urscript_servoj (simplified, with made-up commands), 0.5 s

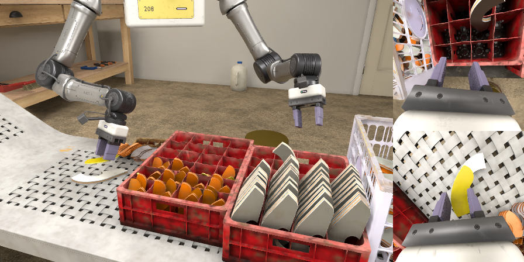R joints 12 33 -46 104 7 -94 -76, 400 -258 387, 22 -36 -91, -85 -53 0, 36. L joints 18 26 -10 93 30 -76 141, 577 332 505, 49 -11 -87, -68 -67 -30, 48. Torso joints 42. Base. Camera 1337 -189 825, -90 22 -37, 24 97 0
right: servoj([0.2033, 0.5756, -0.8114, 1.8152, 0.1238, -1.6394, -1.3235])
right: rq_move(156)
left: servoj([0.3202, 0.4553, -0.1682, 1.6215, 0.5239, -1.3334, 2.4572])
left: rq_move(124)
set_torso([0.042])
set_base([0.000, 0.000, 0.0000])

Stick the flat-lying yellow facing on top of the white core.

right: servoj([0.1941, 0.5735, -0.8077, 1.7695, 0.1169, -1.6000, -1.3068])
right: rq_move(164)
set_base([0.000, 0.000, 0.0005])
